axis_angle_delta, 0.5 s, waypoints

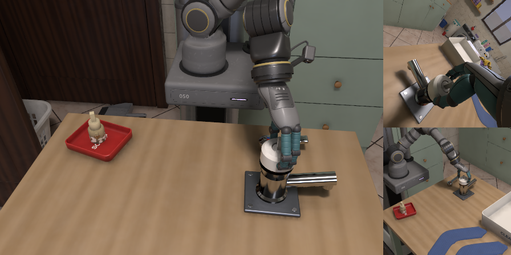R 544 184 115, 0 -1 -100, 97 25 0, 53, tips 13 7 104, 18 73 105, 3 73 105. Camera 985 105 516, -76 -12 -63, -14 99 -3

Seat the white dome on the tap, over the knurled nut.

position: 0.0 0.0 -0.4; gripper: 3.8; thumb: 0.4 3.6 -0.9; index: -0.1 -2.4 -0.4; middle: 0.1 -1.2 -0.2
